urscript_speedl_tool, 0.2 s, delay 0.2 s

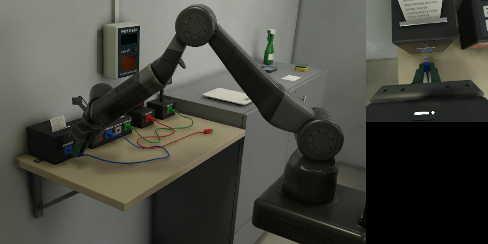R -305 571 1291, -40 88 26, 54 0 84, 16. Camera 616, 2 33 94, 100 -5 0

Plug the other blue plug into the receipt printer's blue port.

speedl(in_tool([0.028, 0.000, 0.011, 0.00, 0.00, 0.00]), a=5)
rq_move(239)
